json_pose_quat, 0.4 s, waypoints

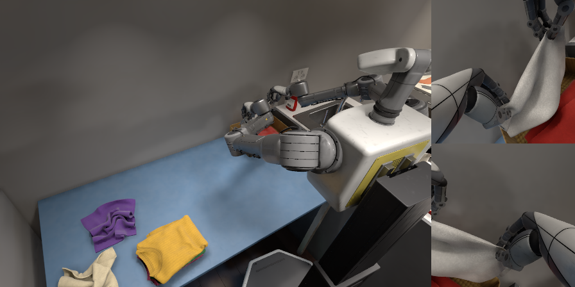R 828 -231 238, 28 9 -95, 91 29 30, 0, tips 18 46 132, 25 62 135, 6 62 135, -11 56 131. L 781 -50 191, 21 -3 -98, -97 10 -22, 7, tips 17 -42 133, 25 -65 136, 7 -65 135, -11 -59 132. Base. Camera -290 688 1081, 68 -33 -66, -40 -92 5
{"right": {"position": [0.828, -0.231, 0.238], "rotation": [0.089, 0.582, 0.799, 0.121], "gripper": 0.000, "thumb": [0.018, 0.046, 0.132], "index": [0.025, 0.062, 0.135], "middle": [0.006, 0.062, 0.135], "ring": [-0.011, 0.056, 0.131]}, "left": {"position": [0.781, -0.050, 0.191], "rotation": [0.070, -0.665, 0.739, -0.082], "gripper": 0.007, "thumb": [0.017, -0.042, 0.133], "index": [0.025, -0.065, 0.136], "middle": [0.007, -0.065, 0.135], "ring": [-0.011, -0.059, 0.132]}, "base": [0.000, 0.000, 0.000]}

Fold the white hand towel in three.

{"right": {"position": [0.794, -0.207, 0.267], "rotation": [0.080, 0.584, 0.800, 0.110], "thumb": [0.020, 0.065, 0.123], "index": [0.022, 0.047, 0.129], "middle": [0.007, 0.055, 0.132], "ring": [-0.011, 0.057, 0.131]}, "left": {"position": [0.751, -0.027, 0.218], "rotation": [0.069, -0.667, 0.738, -0.077], "gripper": 0.000, "thumb": [0.019, -0.064, 0.123], "index": [0.022, -0.049, 0.130], "middle": [0.006, -0.056, 0.132]}}
